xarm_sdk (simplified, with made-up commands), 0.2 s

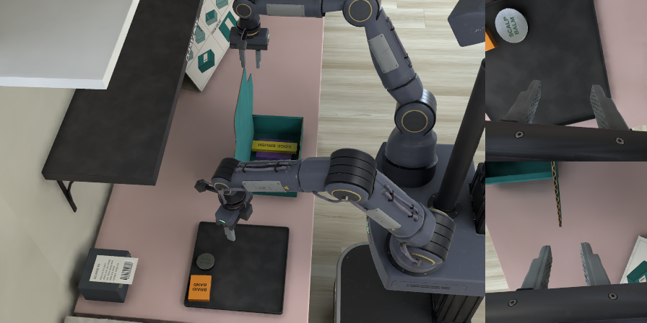R 544 -362 216, 1 1 -100, 100 -2 1, 34. L 531 155 111, -1 0 -100, -37 -93 1, 59. Base. Camera 328 942 1412, 13 -61 -78, -99 -12 -7
right.set_servo_cartesian([544.2, -362.4, 216.4, 179.3, -0.5, 88.8])
right.set_gripper_position(265)
left.set_servo_cartesian([531.2, 154.6, 110.9, 179.7, 0.3, -21.9])
left.set_gripper_position(457)
base.move(0.0, 0.0, 0.0)

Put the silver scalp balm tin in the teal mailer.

right.set_servo_cartesian([544.0, -362.3, 216.5, 179.3, -0.5, 88.8])
left.set_servo_cartesian([586.1, 189.0, 97.8, 180.1, 0.1, -26.8])
base.move(-0.1, -0.2, 0.0)
